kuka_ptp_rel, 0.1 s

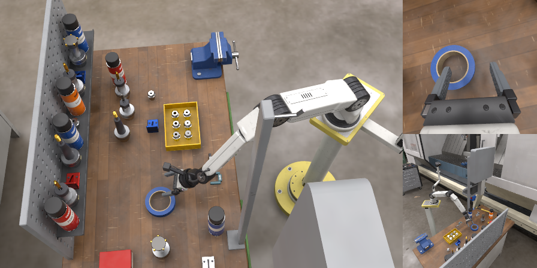R joints 26 66 77 -112 23 -47, 676 -347 76, 45 -62 -64, -81 -59 0, 68. Camera 1013 161 1568, -34 -32 -88, -65 76 -3

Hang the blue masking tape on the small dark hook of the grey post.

PTP_REL {A1 0.27, A2 2.14, A3 -2.55, A4 0.56, A5 -0.30, A6 -0.83}
